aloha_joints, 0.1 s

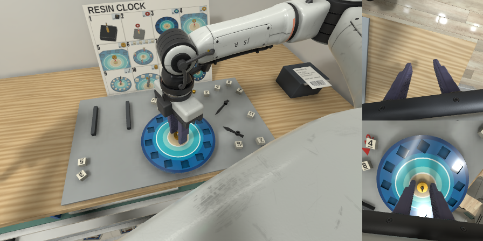R joints 94 48 -100 122 -92 83 160, 376 -180 51, 0 0 -100, -100 -6 0, 34. L joints 111 51 -112 89 -77 85 -142, 505 316 127, 1 0 -100, -5 100 0, 50. Torso joints 363. Base. Head -32 52. Camera 134 -40 474, 52 -33 -79, -53 -85 0
[1.938, 0.895, -1.946, 1.557, -1.346, 1.487, -2.477, 0.39, 1.635, 0.844, -1.742, 2.124, -1.601, 1.443, 2.791, 0.26, 0.363, 0.000, 0.000, 0.000, -0.557, 0.908]

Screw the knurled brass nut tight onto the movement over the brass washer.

[1.938, 0.895, -1.946, 1.558, -1.346, 1.487, -2.477, 0.39, 1.636, 0.844, -1.742, 2.126, -1.603, 1.443, 2.791, 0.30, 0.363, 0.000, 0.000, 0.000, -0.557, 0.908]
